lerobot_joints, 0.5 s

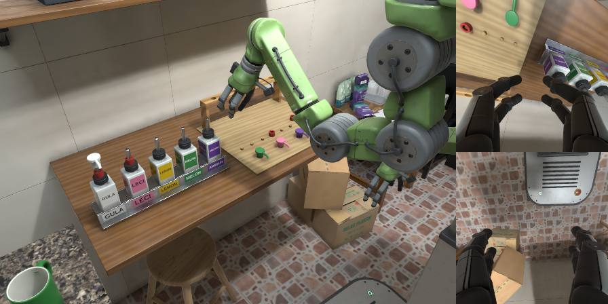R joints -3 -56 59 65 157 80 71, 251 -188 712, 0 0 -100, 0 100 0, 126, tips 18 -74 147, 18 74 147, -18 74 147, -18 -74 147. L joints 9 -16 71 81 115 145 43, 523 300 1108, 38 18 -91, -41 91 1, 34, tips 18 25 147, 18 -25 146, -18 -25 147, -18 25 147. Torso joints 788. Base. Camera -244 773 1584, 70 -41 -58, -53 -85 -3
{"right_j1.pos": -3.3, "right_j2.pos": -56.4, "right_j3.pos": 59.0, "right_j4.pos": 64.7, "right_j5.pos": 157.4, "right_j6.pos": 79.7, "right_j7.pos": 70.7, "right_grip.pos": 100, "right_thumb_x.pos": 18.4, "right_thumb_y.pos": -73.8, "right_thumb_z.pos": 146.7, "right_index_x.pos": 18.4, "right_index_y.pos": 73.7, "right_index_z.pos": 146.7, "right_middle_x.pos": -18.4, "right_middle_y.pos": 73.7, "right_middle_z.pos": 146.7, "right_ring_x.pos": -18.4, "right_ring_y.pos": -73.7, "right_ring_z.pos": 146.7, "left_j1.pos": 9.2, "left_j2.pos": -16.2, "left_j3.pos": 70.9, "left_j4.pos": 80.7, "left_j5.pos": 115.1, "left_j6.pos": 144.6, "left_j7.pos": 43.3, "left_grip.pos": 27, "left_thumb_x.pos": 18.4, "left_thumb_y.pos": 24.7, "left_thumb_z.pos": 146.7, "left_index_x.pos": 18.4, "left_index_y.pos": -24.8, "left_index_z.pos": 146.4, "left_middle_x.pos": -18.4, "left_middle_y.pos": -24.8, "left_middle_z.pos": 146.7, "left_ring_x.pos": -18.4, "left_ring_y.pos": 25.0, "left_ring_z.pos": 146.6, "t1.pos": 788.2, "forward.pos": 0.0, "left.pos": 0.0, "turn_left.pos": 0.0}

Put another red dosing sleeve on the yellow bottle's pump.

{"right_j1.pos": -3.3, "right_j2.pos": -56.6, "right_j3.pos": 59.2, "right_j4.pos": 64.8, "right_j5.pos": 157.3, "right_j6.pos": 79.8, "right_j7.pos": 70.6, "right_grip.pos": 100, "right_thumb_x.pos": 18.4, "right_thumb_y.pos": -73.8, "right_thumb_z.pos": 146.7, "right_index_x.pos": 18.4, "right_index_y.pos": 73.6, "right_index_z.pos": 146.7, "right_middle_x.pos": -18.4, "right_middle_y.pos": 73.6, "right_middle_z.pos": 146.7, "right_ring_x.pos": -18.4, "right_ring_y.pos": -73.6, "right_ring_z.pos": 146.7, "left_j1.pos": -3.3, "left_j2.pos": -12.6, "left_j3.pos": 55.1, "left_j4.pos": 86.3, "left_j5.pos": 125.1, "left_j6.pos": 131.8, "left_j7.pos": 54.2, "left_grip.pos": 26, "left_thumb_x.pos": 18.4, "left_thumb_y.pos": 24.8, "left_thumb_z.pos": 146.7, "left_index_x.pos": 18.4, "left_index_y.pos": -24.9, "left_index_z.pos": 146.3, "left_middle_x.pos": -18.4, "left_middle_y.pos": -24.7, "left_middle_z.pos": 146.6, "left_ring_x.pos": -18.4, "left_ring_y.pos": 25.1, "left_ring_z.pos": 146.5, "t1.pos": 787.8, "forward.pos": 0.0, "left.pos": 0.0, "turn_left.pos": 0.0}
